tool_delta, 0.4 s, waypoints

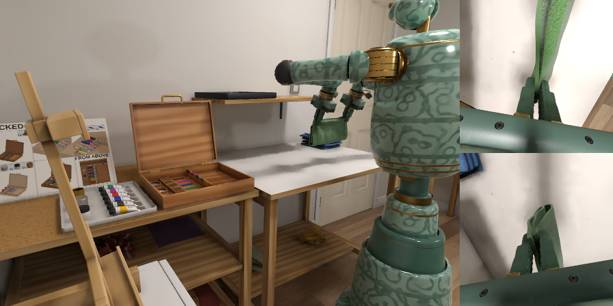R 600 163 1464, -18 94 30, 49 35 -80, 12. L 416 166 1346, -18 94 29, 49 34 -80, 8. Base. Camera 397, 0 23 97, 100 0 0

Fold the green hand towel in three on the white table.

R501487466500500500497 L500486466500500500499 B500500500
